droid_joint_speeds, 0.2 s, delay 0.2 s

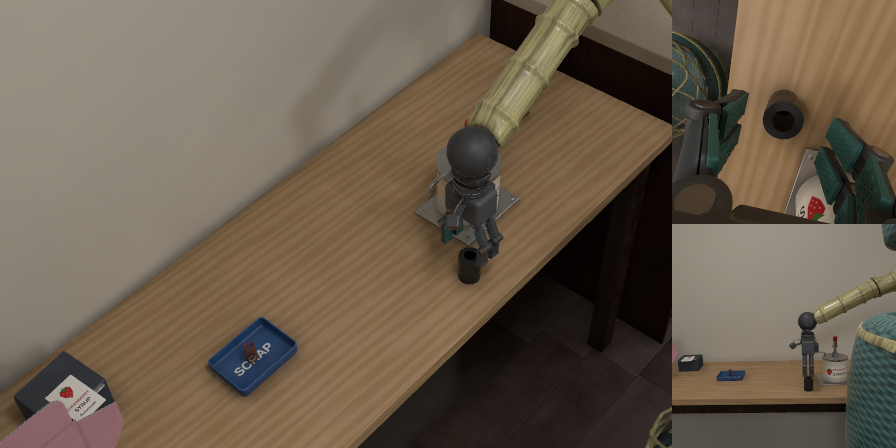R joints 125 22 57 110 118 65 4, 650 22 97, -1 0 -100, 92 -38 -1, 75. Torso joints 504. Base. Camera 272 1220 1502, 33 -60 -73, -91 -41 -7

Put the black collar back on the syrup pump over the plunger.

[-0.09, -0.03, -0.08, 0.04, -0.12, -0.12, 0.07, 0.44, 0.001, 0.000, 0.000, 0.00]
